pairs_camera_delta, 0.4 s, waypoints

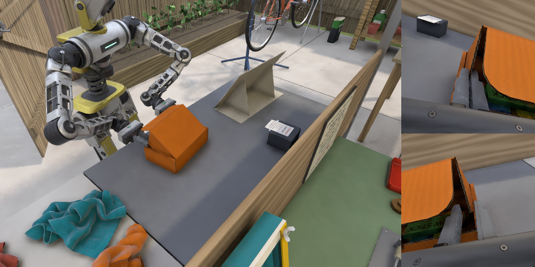R -223 36 1137, 83 45 -33, -54 55 -64, 20. L -90 -83 1282, 85 44 -31, -51 52 -68, 2. Base. Camera 1659, 0 -77 -64

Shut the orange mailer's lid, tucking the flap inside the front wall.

R: position x=-49 y=+4 z=-14 rotation rx=-9.7 ry=-9.8 rz=-0.6 | L: position x=+0 y=+1 z=+1 rotation rx=+0.1 ry=-0.3 rz=+0.4 grip=-2 | base forward=+0 left=+0 turn_left=+0.0
